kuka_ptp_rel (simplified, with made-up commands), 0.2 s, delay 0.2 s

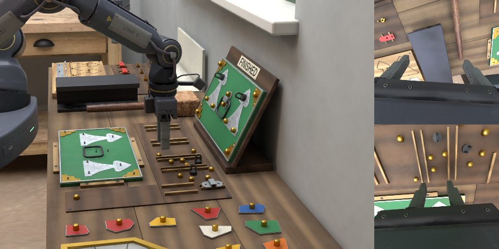R joints -17 58 6 75 -27 58 18, 545 -23 64, -1 0 -100, 33 -95 -1, 40. L joints 17 2 -15 101 -18 68 -27, 330 450 228, 0 0 -100, 0 -100 0, 110. Torso joints 506. Base. Camera 775 -1411 590, -12 94 -32, 99 13 1

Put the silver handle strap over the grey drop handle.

R: PTP_REL {A1 3.10, A2 3.82, A3 0.10, A4 -10.19, A5 0.47, A6 4.71, A7 -5.98}
